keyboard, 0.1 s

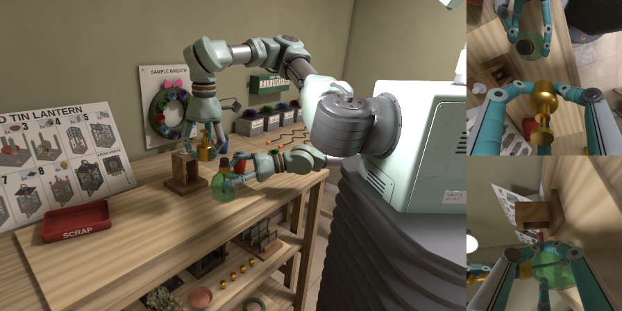R -12 374 792, -98 21 -1, 19 85 -50, 49, tips 0 -8 147, 9 3 147, -69 39 148. L -68 266 691, 0 100 1, 82 0 -58, 37, tips 0 25 146, 23 -14 146, -24 -13 146. Base. Camera 450, 1 37 93, 100 -2 0

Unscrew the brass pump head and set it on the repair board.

R> x15 L> a7 f19 s9 e4 x15
